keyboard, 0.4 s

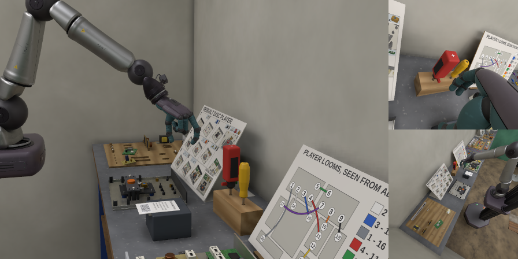R -34 305 1286, 7 100 6, 94 -4 -34, 57, tips 15 12 124, 24 84 125, 6 84 125, -10 40 66, -22 39 59. Base. Camera 1368, 0 21 98, 100 -1 0

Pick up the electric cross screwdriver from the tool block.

> d67 r44 s2 k2 q24 j2 thumb 0 2 0 index -1 -2 0 middle 0 -1 0 ring 0 0 1
